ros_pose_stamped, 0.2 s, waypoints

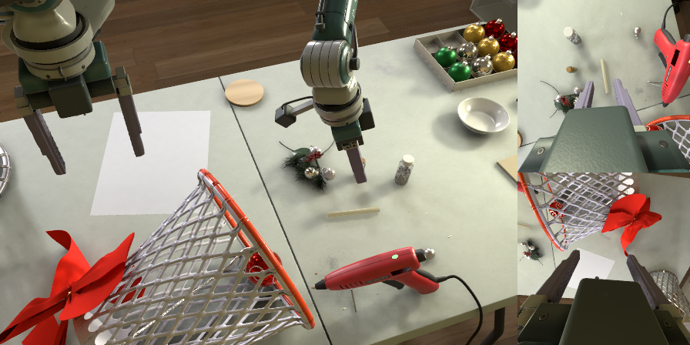R 292 46 336, 0 0 -100, 0 -100 0, 80. L 264 424 144, 6 32 -95, 97 -25 -2, 33. Camera 716 108 769, -61 19 -77, 31 95 0
right_pose: {position: {x: 0.2916, y: 0.0459, z: 0.3362}, orientation: {x: -1.000, y: 0.000, z: 0.000, w: 0.000}}
right_gripper: {position: 0.0800}
left_pose: {position: {x: 0.2639, y: 0.4235, z: 0.1441}, orientation: {x: -0.780, y: -0.604, z: -0.124, w: 0.108}}
left_gripper: {position: 0.0330}

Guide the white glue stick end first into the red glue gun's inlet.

left_pose: {position: {x: 0.2639, y: 0.4297, z: 0.1350}, orientation: {x: -0.756, y: -0.631, z: -0.132, w: 0.110}}
